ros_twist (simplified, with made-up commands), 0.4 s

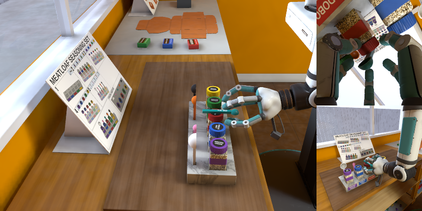R 420 348 131, 96 -3 -26, 26 -1 96, 53, tips 0 -35 147, 40 -13 150, 20 28 147, -20 28 146, -36 -12 149. Base. Camera 545 1164 660, 9 -84 -53, -100 -8 -4

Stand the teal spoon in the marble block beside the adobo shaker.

twist: {linear: {x: 0.001, y: 0.002, z: -0.002}, angular: {x: 0.00, y: 0.00, z: 0.00}}
gripper: {position: 0.053}
thumb: {thumb_x: 0.000, thumb_y: 0.000, thumb_z: 0.000}
index: {index_x: -0.013, index_y: 0.003, index_z: -0.006}
middle: {middle_x: 0.000, middle_y: 0.000, middle_z: 0.000}
ring: {ring_x: 0.000, ring_y: 0.000, ring_z: 0.000}
little: {little_x: 0.003, little_y: 0.001, little_z: -0.001}
cmd_vel: {linear: {x: 0.000, y: 0.000}, angular: {z: 0.000}}
